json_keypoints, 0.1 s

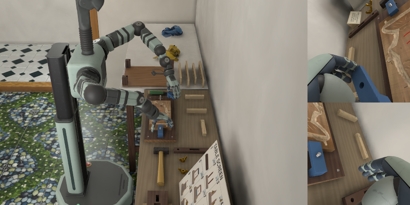R 444 -265 130, 1 0 -100, 84 55 1, 81, tips 13 -10 103, 18 89 104, 3 90 105, -11 90 102. L 512 92 109, 5 -8 -100, -47 88 -10, 71, tips 13 0 105, 18 -83 105, 3 -84 105, -10 -78 102. Base. Camera 431 -1702 1217, -1 84 -54, 100 2 0
{"right": {"points": [442.2, -265.0, 250.1, 401.5, -292.5, 129.7, 485.8, -237.7, 130.6], "thumb": [12.9, -10.3, 103.0], "index": [17.8, 89.3, 104.1], "middle": [3.4, 89.6, 105.3], "ring": [-10.5, 89.6, 102.4]}, "left": {"points": [506.0, 102.1, 228.3, 490.3, 132.3, 104.5, 533.6, 52.3, 113.2], "thumb": [12.8, 0.5, 104.6], "index": [17.6, -83.2, 104.9], "middle": [3.3, -83.8, 105.3], "ring": [-10.5, -77.9, 102.5]}, "base": [0.0, 0.0, 0.000]}

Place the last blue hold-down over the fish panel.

{"right": {"points": [443.6, -269.9, 251.0, 400.0, -294.7, 131.0, 487.0, -244.2, 131.1], "thumb": [13.1, -10.3, 102.9], "index": [17.7, 90.2, 103.9], "middle": [3.5, 89.1, 105.3], "ring": [-10.4, 89.6, 102.4]}, "left": {"points": [474.2, 138.6, 231.9, 467.5, 165.4, 109.0, 486.2, 91.3, 115.7], "thumb": [14.3, -30.2, 102.1], "index": [17.0, -63.2, 106.2], "middle": [3.3, -74.9, 105.4], "ring": [-10.5, -78.1, 102.5]}, "base": [-0.1, 0.1, 0.000]}
